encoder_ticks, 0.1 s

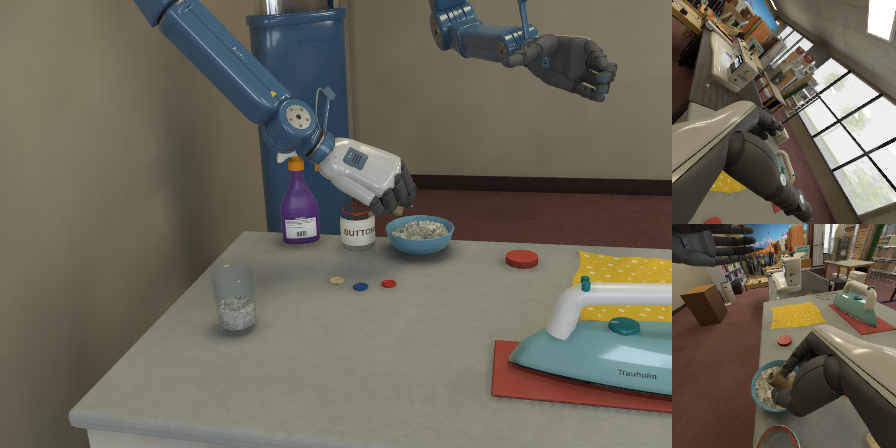R joints 53 48 -108 80 8 14 103, 601 -187 995, -25 60 -76, 93 37 -2, 9, tips 21 45 176, 22 86 178, 10 64 89, -15 60 80, -31 60 72. L joints 2 14 -21 97 0 -9 105, 770 62 1250, 54 -84 -6, -84 -55 6, 136, tips 21 15 175, 30 -148 177, 6 -149 178, -18 -150 173, -40 -147 146. Torso joints 816. Camera 1716 -979 1468, -81 47 -36, 52 85 -5
2648,2594,820,2960,2134,2210,3215,9,21,45,176,22,86,178,10,64,89,-15,60,80,-31,60,72,2075,2210,1808,3151,2045,1949,3243,136,21,15,175,30,-148,177,6,-149,178,-18,-150,173,-40,-147,146,816

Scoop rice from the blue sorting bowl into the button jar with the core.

2685,2654,782,3022,2130,2201,3234,0,24,70,168,26,61,169,10,64,89,-15,60,80,-31,60,72,2076,2209,1808,3150,2045,1948,3243,136,21,15,175,30,-148,177,6,-149,178,-18,-150,173,-40,-147,146,815
